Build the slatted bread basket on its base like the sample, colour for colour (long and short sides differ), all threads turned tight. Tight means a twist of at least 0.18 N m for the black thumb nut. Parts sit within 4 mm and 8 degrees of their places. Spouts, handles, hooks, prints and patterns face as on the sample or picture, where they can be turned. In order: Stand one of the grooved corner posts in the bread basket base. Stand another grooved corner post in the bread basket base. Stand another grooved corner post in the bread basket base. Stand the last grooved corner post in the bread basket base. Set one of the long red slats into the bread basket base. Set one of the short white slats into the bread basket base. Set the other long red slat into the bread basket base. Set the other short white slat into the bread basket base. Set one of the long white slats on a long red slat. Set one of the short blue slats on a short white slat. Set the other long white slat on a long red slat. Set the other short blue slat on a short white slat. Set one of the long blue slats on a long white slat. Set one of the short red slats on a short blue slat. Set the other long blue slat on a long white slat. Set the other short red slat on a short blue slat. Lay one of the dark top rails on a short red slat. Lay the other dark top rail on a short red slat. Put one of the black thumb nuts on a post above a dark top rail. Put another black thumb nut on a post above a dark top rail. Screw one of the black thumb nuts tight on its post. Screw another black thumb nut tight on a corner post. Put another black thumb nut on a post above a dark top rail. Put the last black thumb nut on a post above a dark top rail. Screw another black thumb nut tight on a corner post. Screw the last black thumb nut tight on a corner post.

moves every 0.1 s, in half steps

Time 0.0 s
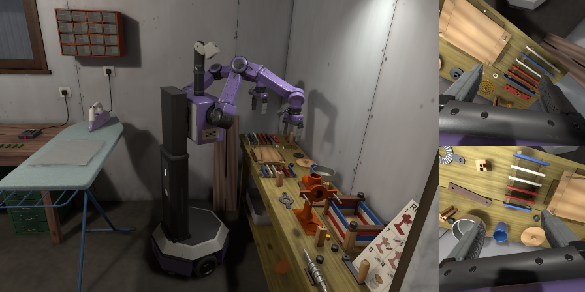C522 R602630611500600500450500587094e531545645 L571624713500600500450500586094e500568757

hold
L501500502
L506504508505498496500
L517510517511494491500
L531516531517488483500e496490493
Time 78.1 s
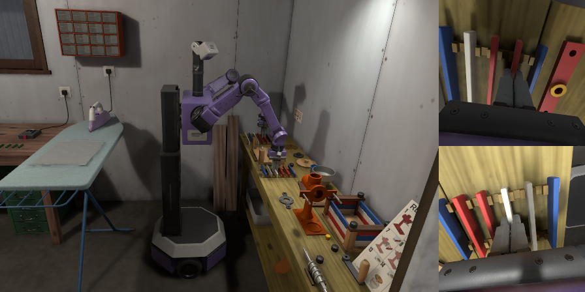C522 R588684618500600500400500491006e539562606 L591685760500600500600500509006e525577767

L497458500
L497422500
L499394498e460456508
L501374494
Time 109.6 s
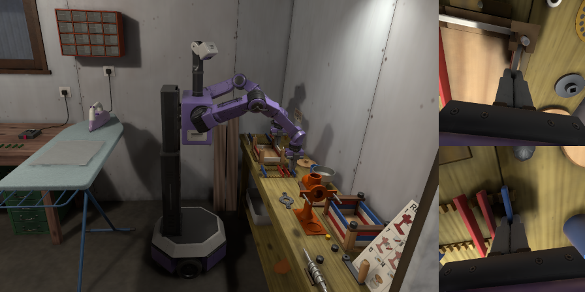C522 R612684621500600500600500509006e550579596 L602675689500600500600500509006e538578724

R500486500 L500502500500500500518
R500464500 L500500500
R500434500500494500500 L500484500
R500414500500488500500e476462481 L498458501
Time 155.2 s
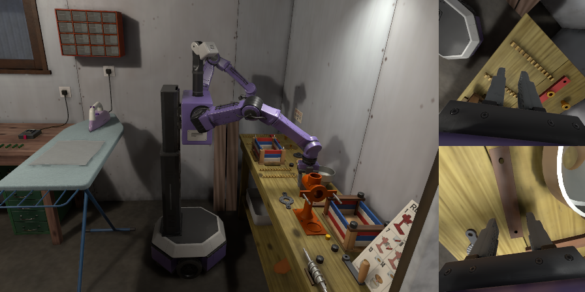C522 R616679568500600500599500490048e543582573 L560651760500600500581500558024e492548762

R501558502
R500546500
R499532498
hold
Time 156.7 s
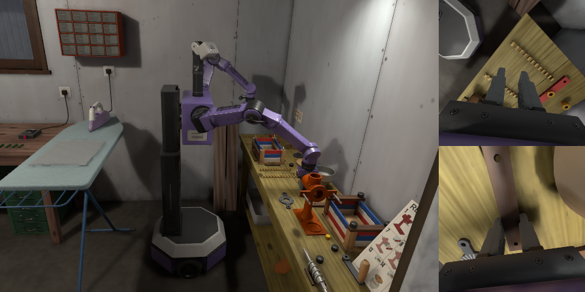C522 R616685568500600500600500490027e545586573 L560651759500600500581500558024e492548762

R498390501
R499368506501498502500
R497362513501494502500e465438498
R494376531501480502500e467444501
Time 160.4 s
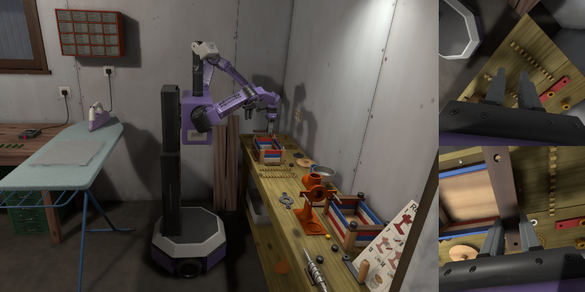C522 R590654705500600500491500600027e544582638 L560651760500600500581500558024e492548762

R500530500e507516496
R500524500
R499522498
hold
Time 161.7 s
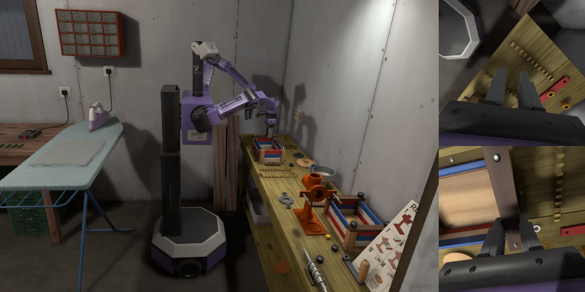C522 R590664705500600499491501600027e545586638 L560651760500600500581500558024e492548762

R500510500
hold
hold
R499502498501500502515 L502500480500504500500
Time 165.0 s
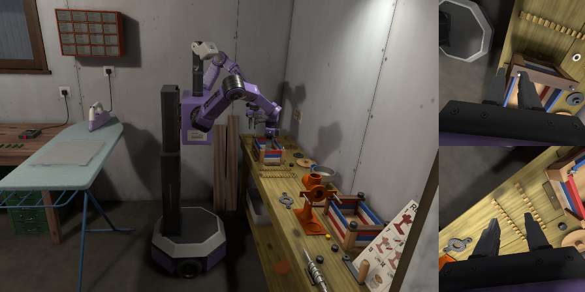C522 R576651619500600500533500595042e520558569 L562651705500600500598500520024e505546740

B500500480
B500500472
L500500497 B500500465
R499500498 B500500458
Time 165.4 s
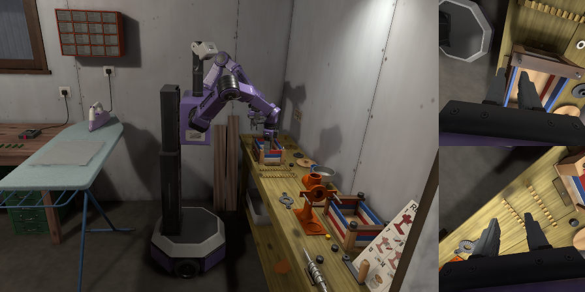C522 R572651611500600500540500592042e513558565 L565651697500600500599500513024e511546736

R499500498 B500500451
B500500444
B500500437
R499500498 L500498497 B500500432
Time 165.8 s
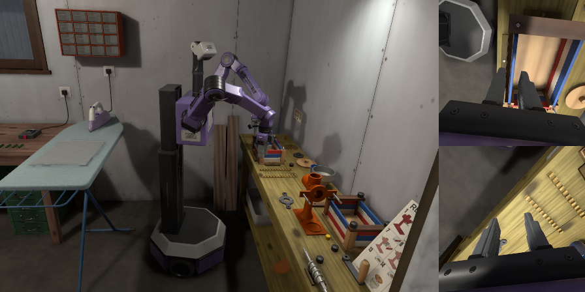C522 R562651594500600500553500585042e497558558 L569651681500600500600500498024e521546728

B500500427
B500500423
R499500498500502500500 B500500419
B500500416
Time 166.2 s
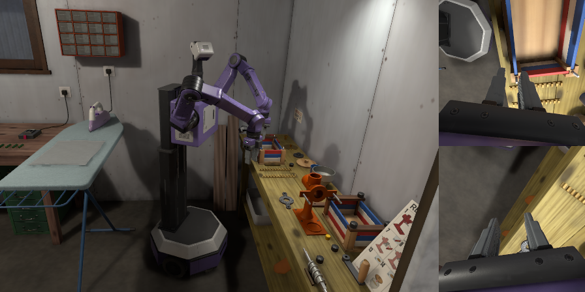C522 R544651574500600500570500571042e472558553 L570651657500600500597500476024e533546713

B500500413
B500500412
B500500411
B500500411
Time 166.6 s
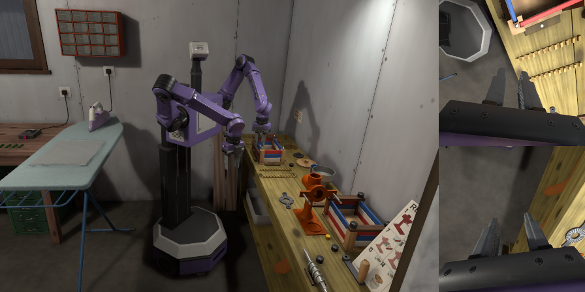C522 R519652556500600500586500551042e444558554 L564651630500600500588500453024e543546694

B500500411
B500500413
B500500415
B500500419
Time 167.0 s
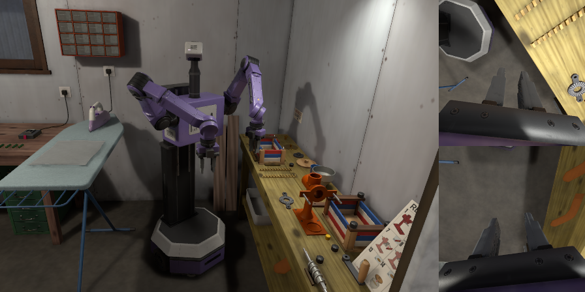C522 R490652545500600500596500528042e417558562 L552651606500600500574500432024e547546673

B500500422
B500500427
B500500431
B500500437
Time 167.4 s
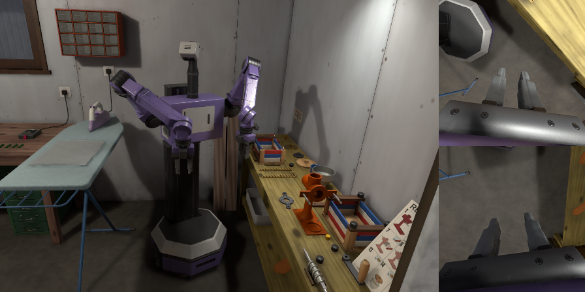C522 R464652542500600500600500507042e396558573 L538651588500600500558500418024e547546655

R501498502 L501500502 B500500443
B500500450
B500500457
R503500500 B500500464
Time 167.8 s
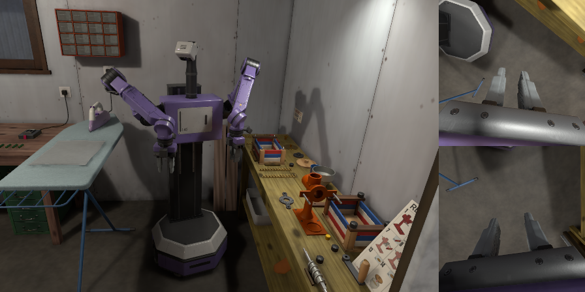C522 R446651543500600500600500492042e383558584 L525651578500600500545500411024e544546642

B500500472
R503500500500498500500 L501500502 B500500480
B500500488
R503500500 B501500495
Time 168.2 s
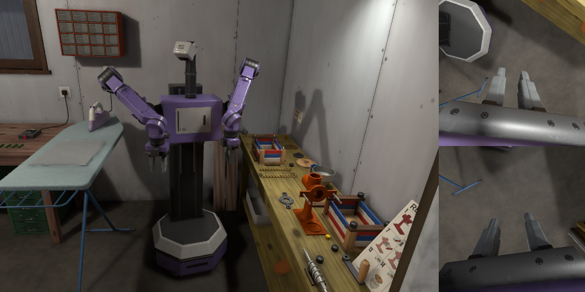C522 R438651544500600500599500487042e378558589 L520651574500600500539500408024e542546637

L503500500 B508500499
B520500501
B534500501
B545500501
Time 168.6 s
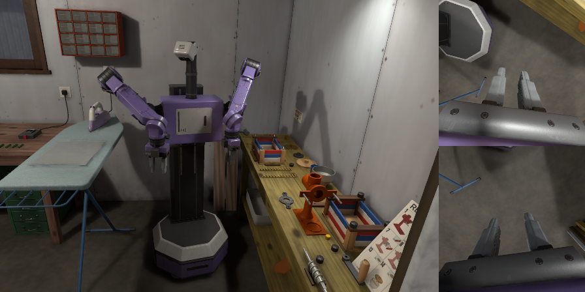C522 R440651538500600500599500487042e380558582 L522651568500600499539499408024e545546630

B555500501
B562500502
L500500500 B567500502
B568500501
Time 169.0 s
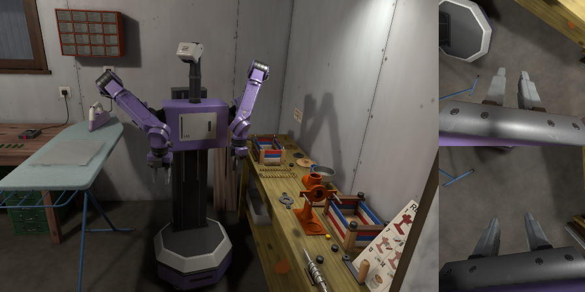C522 R448651514500600500599500487042e388558559 L529651544500600500539500408024e552546607

B567500501
B563500501
B556500501
B547500501
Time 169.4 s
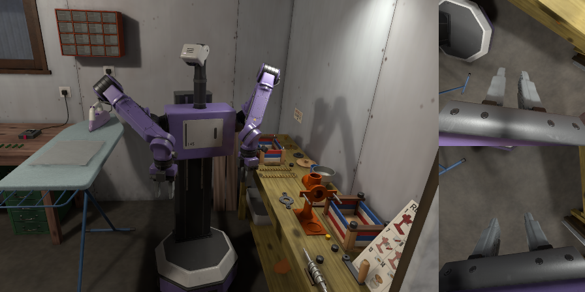C522 R455652491500600500599500487042e395558533 L536651521500600500540500408024e559546583

B537500501
B525500500
hold
B502500503
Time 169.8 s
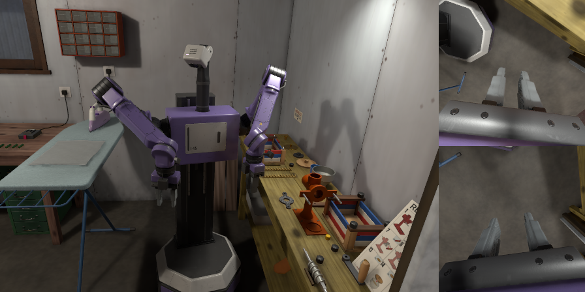C522 R459652477500600501599500487042e399558523 L541652508500600500540500408024e563546572

B499500508
B500500516
B500500523
L503502497 B500500530
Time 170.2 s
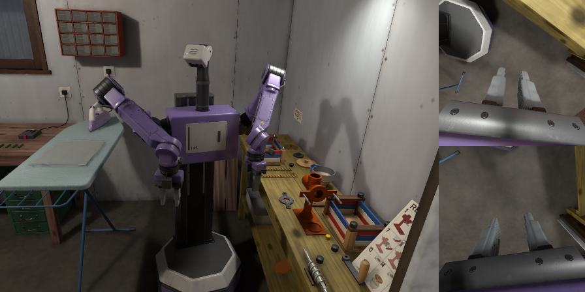C522 R463651478500600500600500491042e402558520 L544651511500600500543500410024e564546575

R503500500 B500500536
B500500543
B500500549
L503500500 B500500555
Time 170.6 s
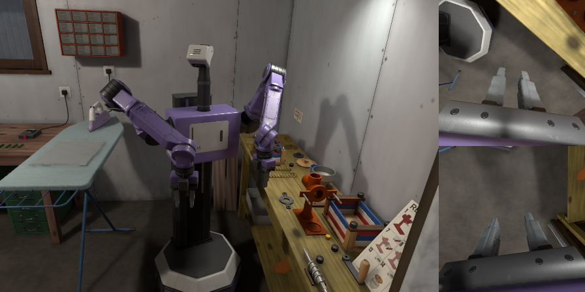C522 R478651477500600500600500503042e412558511 L554651520500600500554500416024e566546585

R502500499 B500500560
B500500566
R501498502 B500500570
B500500575
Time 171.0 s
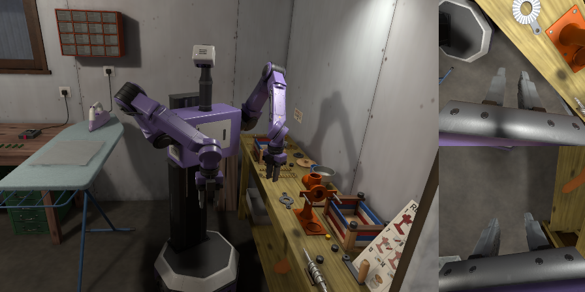C522 R501651478500600500598500521042e429558500 L567651534500600500568500427024e567546601

B500500578
R503500500 B500500582
B500500584
L500500503 B500500587
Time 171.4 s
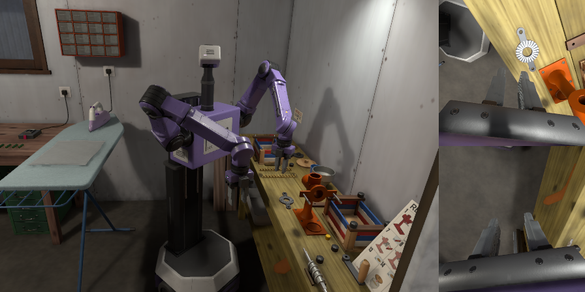C522 R529651486500600500590500543042e454558491 L580651555500600500583500444024e565546621

B500500588
B500500590
B500500590
B500500591
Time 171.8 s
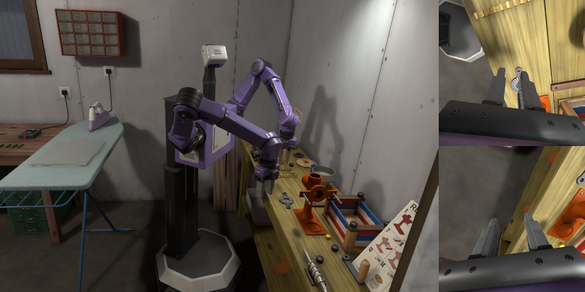C522 R556651502500600500577500564042e483558487 L588651582500600500594500467024e557546641

B500500590
B500500589
B500500587
B500500585
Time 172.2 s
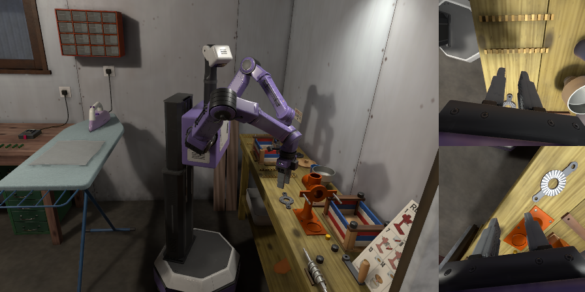C522 R578651524500600500558500581042e511558491 L589651610500600500600500492024e544546659

B500500583
B500500579
B500500575
B500500571
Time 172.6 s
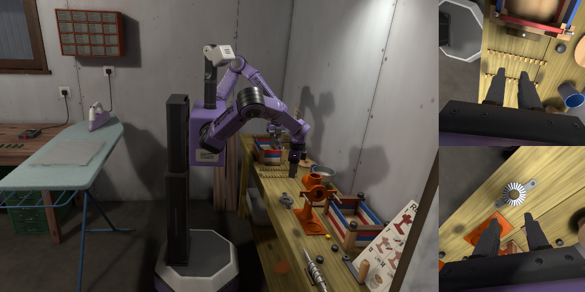C522 R593651548500600500538500592042e535558501 L584651634500600500599500515024e529546672

R499500498 B500500567
B500500562
L502500499 B500500556
B500500550
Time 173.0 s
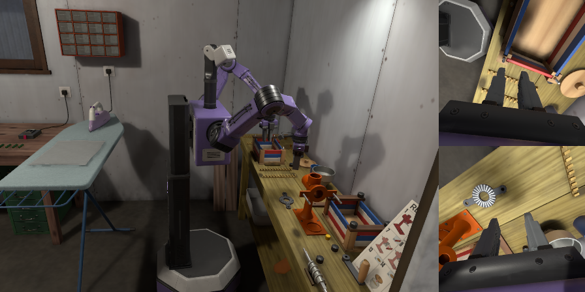C522 R601652568500600500521500598042e552558512 L577651652500600500595500532024e515546679

B500500544
R500500497 B500500538
B500500531
L499500498 B500500524
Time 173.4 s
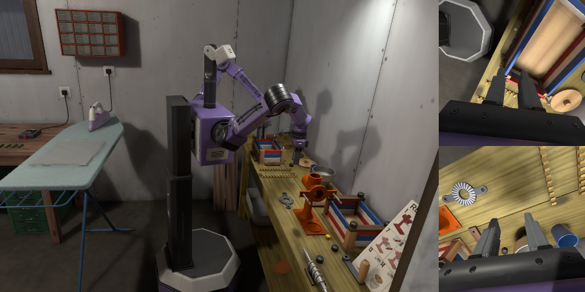C522 R603652582500600500510500600042e561558520 L570651662500600500590500543024e506546683

B500500517
R500500497 L500500497 B500500511
hold
hold
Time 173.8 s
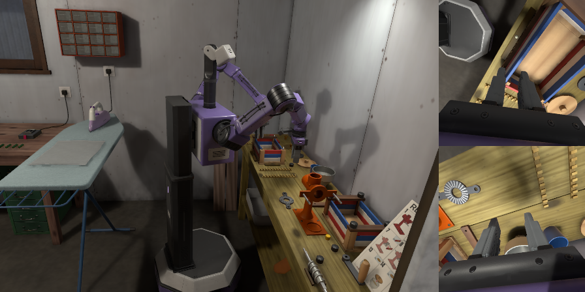C522 R604652586500600500506500600042e564558523 L568651665500600500589500546024e503546683

R499498498
hold
hold
hold
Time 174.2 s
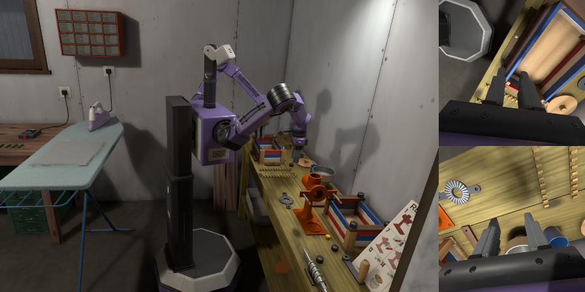C522 R604651586500600500506500600042e563558523 L568651665500600500589500546024e504546683

R511500485500500500506
R523502468500498500500
R542502441
R555504420500496500500e498530447
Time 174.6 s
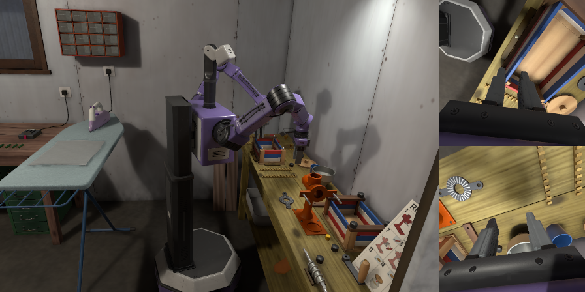C522 R607651582500600500506500600048e563559520 L568651665500600500589500546024e504546683

R567504402500496500500e497538440
R576504392500496500500e498542439
R580504386499496498500e498542444
R580506384499496498500e499542452
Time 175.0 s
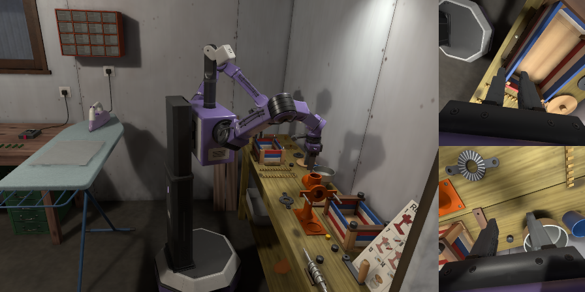C522 R618652566500600501503499600048e563565511 L568651665500600500589500546024e504546683

R578512385499496498500e504544458
R578522388499494498500e509546467
R570546400498494501500e518550475
R560574413497494500500
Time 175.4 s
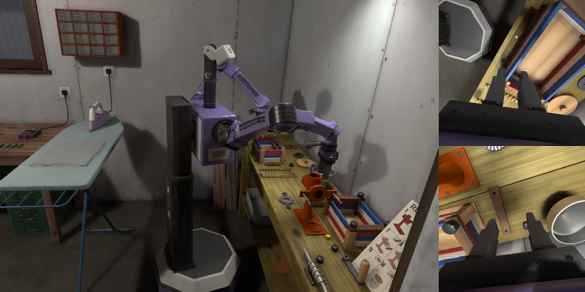C522 R630655548500600501501499600048e564573505 L568651665500600500589500546024e504546683

R542598438497494500500
R526608463499496498500
R511596483
R503576495e521530503
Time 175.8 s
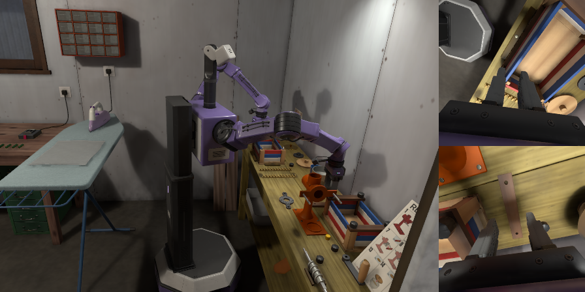C522 R636670540499600500498500600048e569580504 L568651665500600500589500546024e504546683

R502546499499498498500
hold
hold
hold
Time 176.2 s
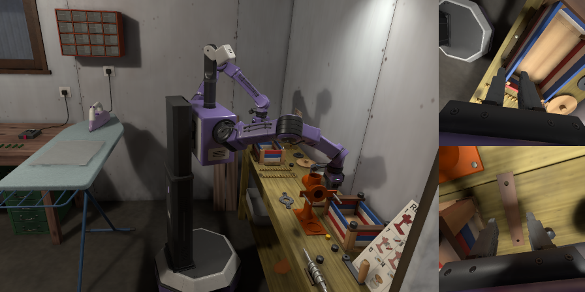C522 R636676540500600499497501600048e570582505 L568651665500600500589500546024e504546683

hold
R498520501502500499494
R498540501
R498558501
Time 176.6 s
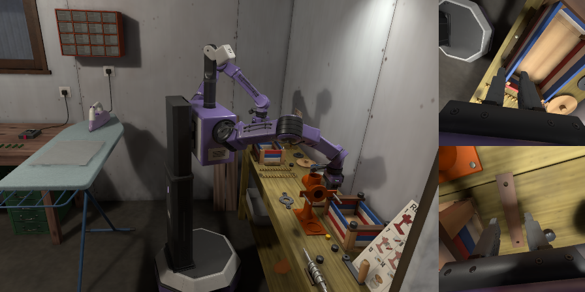C522 R636679540500600500497500600042e571583505 L568651665500600500589500546024e504546683

R498560501
R498548501
R500532500
hold
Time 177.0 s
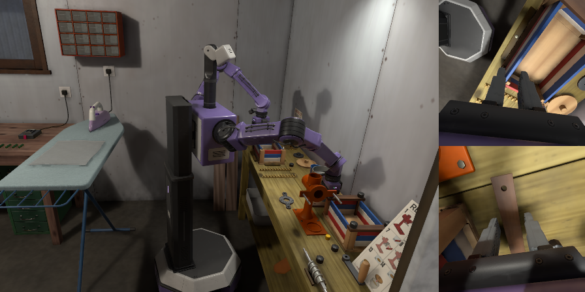C522 R635687540500600500497500600042e574586507 L568651665500600500589500546024e504546683

hold
hold
R500500500500500500460
R500500500500500500460
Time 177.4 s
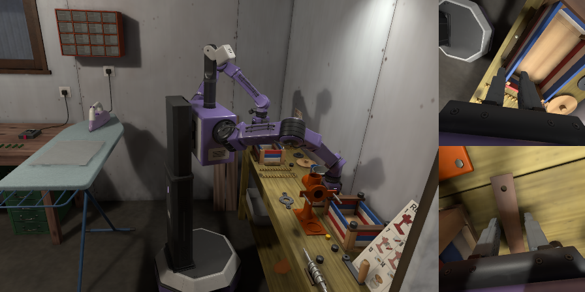C522 R636688540500600500497500600040e574586507 L568651665500600500589500546024e504546683

R498500501500500500460
hold
hold
R500500500
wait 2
R500478500e492498491 L494500518500496500500
